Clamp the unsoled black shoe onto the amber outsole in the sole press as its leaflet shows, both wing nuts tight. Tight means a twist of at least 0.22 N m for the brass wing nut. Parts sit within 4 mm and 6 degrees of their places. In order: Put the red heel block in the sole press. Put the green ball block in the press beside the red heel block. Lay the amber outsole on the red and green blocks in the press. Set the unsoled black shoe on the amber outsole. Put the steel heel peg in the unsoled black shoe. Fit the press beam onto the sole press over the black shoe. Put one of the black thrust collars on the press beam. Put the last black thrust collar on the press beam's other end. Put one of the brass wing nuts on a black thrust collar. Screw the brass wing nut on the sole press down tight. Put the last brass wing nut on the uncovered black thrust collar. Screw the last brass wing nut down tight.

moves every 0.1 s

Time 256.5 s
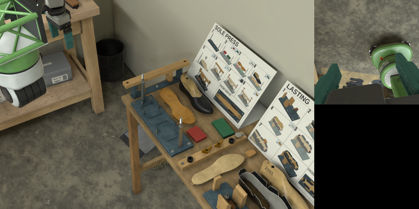C544 R408727573500600500568500427094e337704551

hold
B503500497
B509499489
B518498479
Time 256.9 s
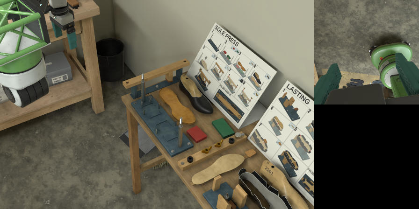C544 R413727572500600500566500425094e340704552

R501500500 B526497470
B531496464
B534495461
B533495462
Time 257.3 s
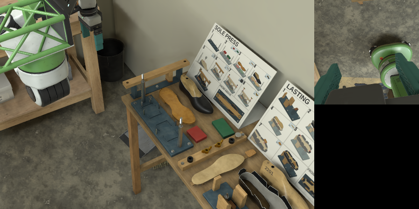C544 R437727571500600500559500419094e364704558

B530496465
B525497470
B518498479
B509499489
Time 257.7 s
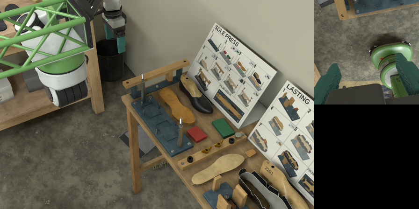C544 R460727568500600500551500414094e385704562

hold
hold
hold
hold
R500503500e500503500
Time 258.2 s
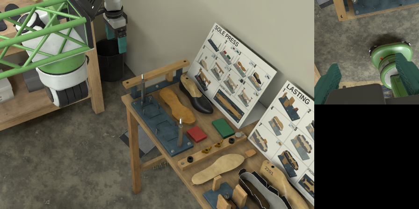C544 R460727568500600500551500414094e386704562

R500510500e500510500
R500518500e500518500
R500524500e500524500
R500527500e500526500
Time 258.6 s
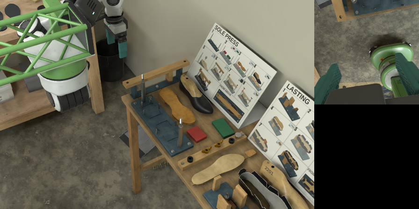C544 R460734568500600500551500414094e386711562

R500526499e500525500
R499522499e500523500
R499516500e501519501
R500508500
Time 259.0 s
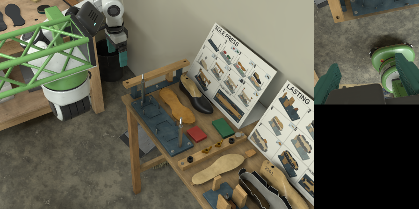C544 R460743568500600500551500414094e386721561

hold
hold
hold
hold
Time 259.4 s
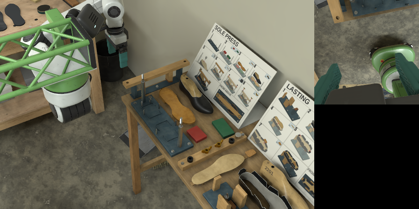C544 R460744568500600500551500414094e386722562

R501501499500501500471
R502501499
hold
hold
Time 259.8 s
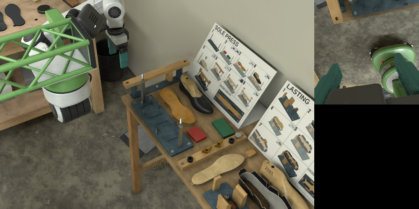C544 R461745568500600500550500413087e387722562

hold
hold
hold
hold
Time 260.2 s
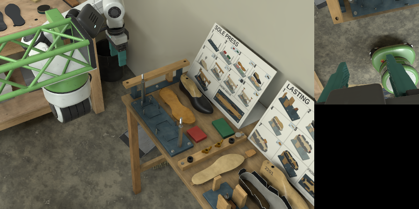C544 R461745568500600500550500414065e387722562

R501508500500502501500e495495498
R503518499500505501500e494493497
R510530498500510501500e503504501
R519538496501515502500
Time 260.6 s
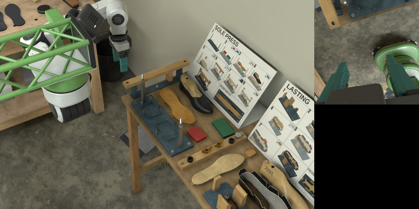C544 R464754567498600500541501409065e386721561

R528539494501518502500
R534534492501519503500e536523514
R539529492501519503500
R542526491501519502500
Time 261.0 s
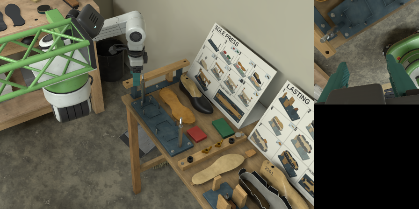C544 R479768564494600502514503401065e400730567

R543523491501519502500
R545522490501520502500
R545521490501520503500e548497508
R544521490501519503500e546493506
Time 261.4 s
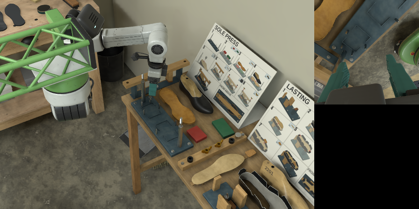C544 R498778561491599505485504401065e420732572

R543522488500519502500
R542523486500519502500e545498500
R541523484501519502500e547498497
R540522482501519502500e546497495
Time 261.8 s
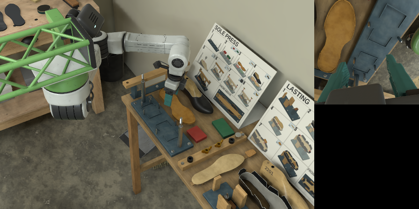C544 R513786556489599508461503408065e440730572

R539524480501519502500e546500492
R538524478501519502500e545505489
R537525475501520502500e544509486
R535525474501520502500e542510484
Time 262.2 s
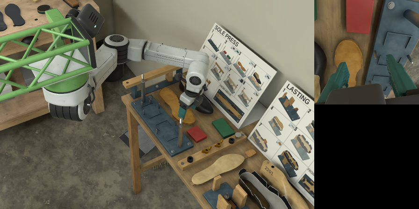C544 R532799545488598513433502425065e460732568

R534524473501519502500e540511482
R531524473500517502500e539510480
R524519477500513502500
R515512485500509501500
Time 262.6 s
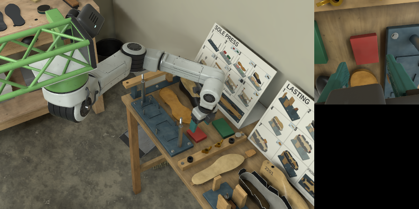C544 R543807536488598516419500441065e476736560

R507505493500505500500
R503501498
hold
hold
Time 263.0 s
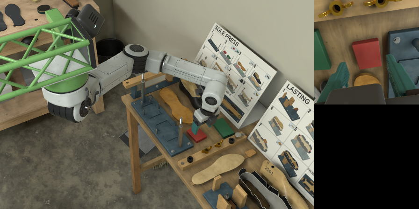C544 R545808534488598516417499445065e478737559

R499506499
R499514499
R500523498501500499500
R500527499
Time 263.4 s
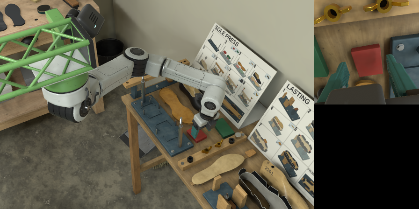C544 R545814534489598517417500444065e478740558

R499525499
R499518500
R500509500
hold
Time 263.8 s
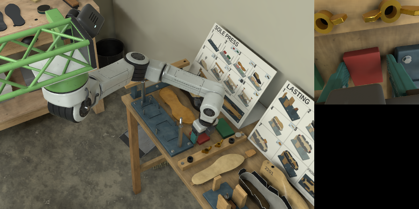C544 R545822534489598517417501444065e478745557

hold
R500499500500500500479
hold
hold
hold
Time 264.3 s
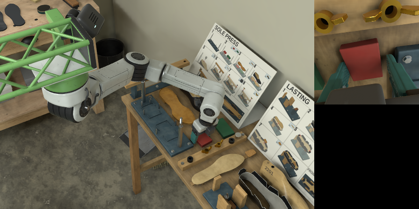C544 R545822534489598517417501445065e478744557

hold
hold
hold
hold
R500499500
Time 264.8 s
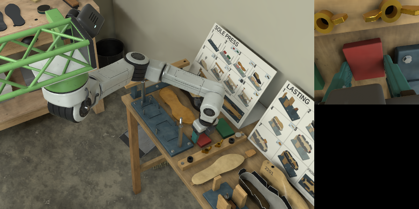C544 R545822534489598517417501444055e478744557

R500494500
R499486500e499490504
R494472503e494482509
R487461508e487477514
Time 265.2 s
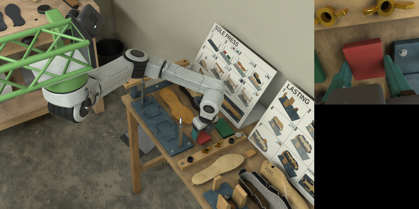C544 R544818534489598517417501444055e477741559

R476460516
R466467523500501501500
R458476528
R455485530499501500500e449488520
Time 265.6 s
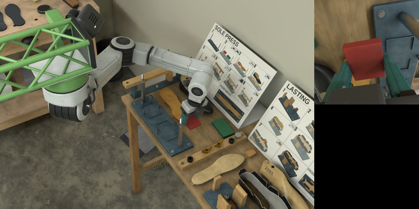C544 R533803541490598517416501445055e463733567

R454492532500501500500e447489517
R453496532500502501500e446498512
R454500532
R454505531500501500500
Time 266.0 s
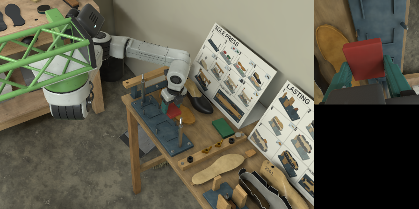C544 R513800555490598517415500447055e439731572

R457514529500501500500
R463521525500501500500
R477523516500501500500e474515496
R490520507e489517496
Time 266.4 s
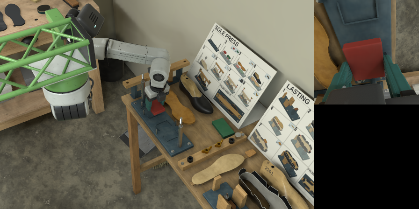C544 R496806566490598517414501448055e422735571

R498511502
R499503501
hold
hold
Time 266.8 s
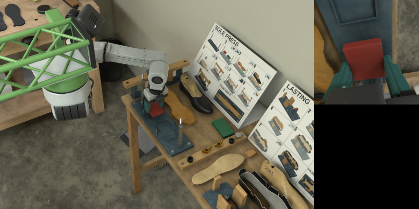C544 R495811567490598517414501449055e421737571

hold
hold
R501499499
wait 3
R502501496
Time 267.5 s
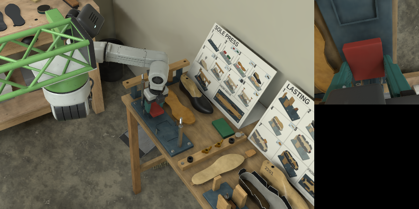C544 R495811567490598517414501449055e421737571

R504502492
R507504487
R509506485501501501500
R508510486
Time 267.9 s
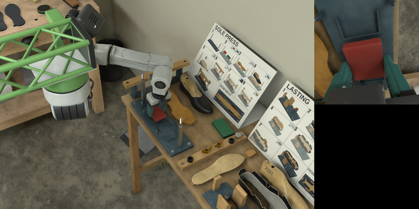C544 R498813561490598518414500449055e425739571

R505511491
R502509496
R501507499500500499511
hold
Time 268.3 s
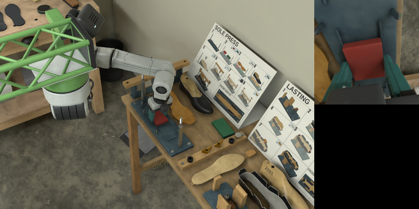C544 R499817560490598518414501449055e427742570

R500501500
hold
hold
hold
R500500499
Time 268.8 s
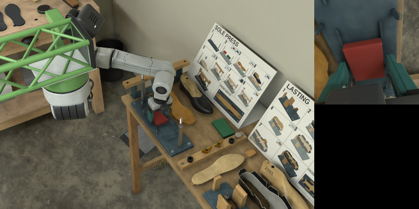C544 R499817560490598518414501449066e427742570

R503499493
R507499487499500500500
R509499484
R508500485
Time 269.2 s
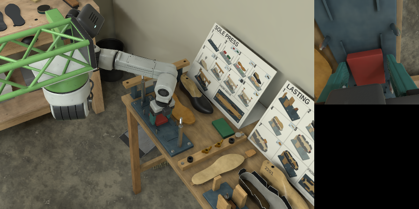C544 R502817555490598517414500449066e430743570

R505500491
R502500497500499500500
hold
hold
R500499500500500500478
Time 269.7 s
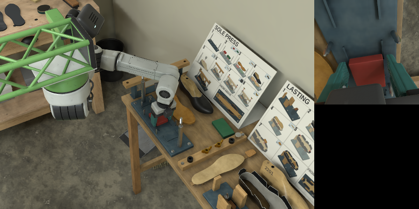C544 R503817553490598517414501449066e432744570

hold
hold
hold
hold
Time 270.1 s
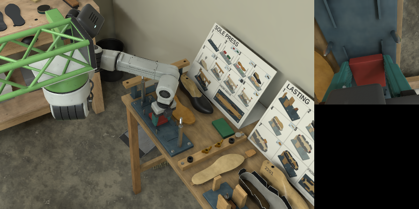C544 R503817553490598517414500449055e432744570

hold
R500499500
R498493503
R495488508
R488490521
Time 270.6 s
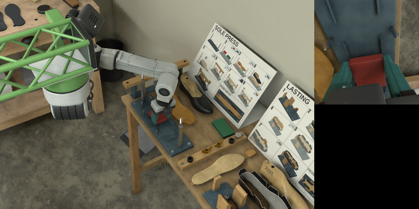C544 R502814555490598517414501449055e431742570

R481495532e474488502
R481498531499500500500
R487499521
R494500511
